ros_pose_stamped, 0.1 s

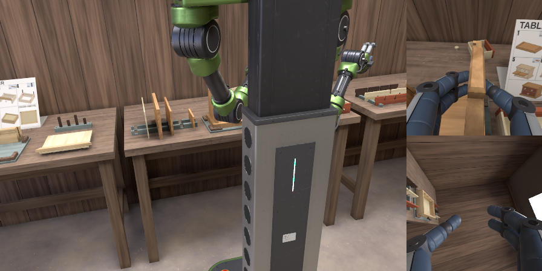R 391 -665 1181, 56 -79 25, -14 21 97, 40, tips 0 -29 145, 12 28 146, -12 28 147. L 679 -211 1046, 88 3 -47, 0 -100 -7, 9, tips 0 14 145, 12 -12 146, -12 -12 146. Base. Camera -927 416 1489, 89 -18 -41, -22 -97 -5
right_pose: {position: {x: 0.3911, y: -0.6645, z: 1.1809}, orientation: {x: 0.583, y: 0.185, z: 0.237, w: 0.755}}
right_gripper: {position: 0.0397}
right_thumb: {thumb_x: 0.0000, thumb_y: -0.0289, thumb_z: 0.1451}
right_index: {index_x: 0.0115, index_y: 0.0278, index_z: 0.1462}
right_middle: {middle_x: -0.0115, middle_y: 0.0281, middle_z: 0.1466}
left_pose: {position: {x: 0.6785, y: -0.2108, z: 1.0460}, orientation: {x: -0.858, y: 0.017, z: -0.512, w: 0.029}}
left_gripper: {position: 0.0095}
left_thumb: {thumb_x: 0.0000, thumb_y: 0.0144, thumb_z: 0.1447}
left_index: {index_x: 0.0115, index_y: -0.0124, index_z: 0.1458}
left_middle: {middle_x: -0.0115, middle_y: -0.0120, middle_z: 0.1461}
base: {forward: 0.0000, left: 0.0000, turn_left: 0.000}

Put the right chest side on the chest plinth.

right_pose: {position: {x: 0.3912, y: -0.6645, z: 1.1809}, orientation: {x: 0.583, y: 0.185, z: 0.237, w: 0.755}}
right_gripper: {position: 0.0396}
right_thumb: {thumb_x: 0.0000, thumb_y: -0.0287, thumb_z: 0.1452}
right_index: {index_x: 0.0115, index_y: 0.0279, index_z: 0.1462}
right_middle: {middle_x: -0.0115, middle_y: 0.0279, middle_z: 0.1466}
left_pose: {position: {x: 0.6759, y: -0.2253, z: 1.0016}, orientation: {x: -0.866, y: -0.004, z: -0.500, w: 0.031}}
left_gripper: {position: 0.0000}
left_thumb: {thumb_x: 0.0000, thumb_y: -0.0111, thumb_z: 0.1323}
left_index: {index_x: 0.0115, index_y: 0.0130, index_z: 0.1321}
left_middle: {middle_x: -0.0115, middle_y: 0.0134, middle_z: 0.1324}
base: {forward: 0.0000, left: 0.0001, turn_left: 0.000}
